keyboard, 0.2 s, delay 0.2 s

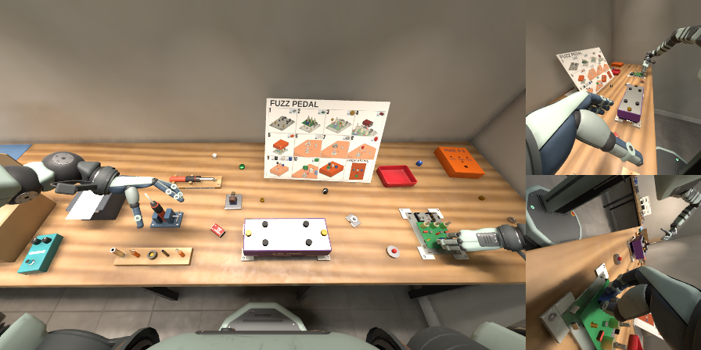R 560 608 216, -11 92 37, -99 -8 -11, 10, tips 12 28 104, 19 49 105, 6 53 105, -8 36 47. L -239 419 225, 51 66 -56, -74 1 -67, 81, tips 13 10 103, 18 -89 104, 3 -89 105, -11 -90 102. Base. Head 0 52. Camera 644, 0 78 62, 100 0 0

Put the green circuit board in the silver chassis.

R> thumb -2 -11 3 index 0 4 1 middle 1 10 4
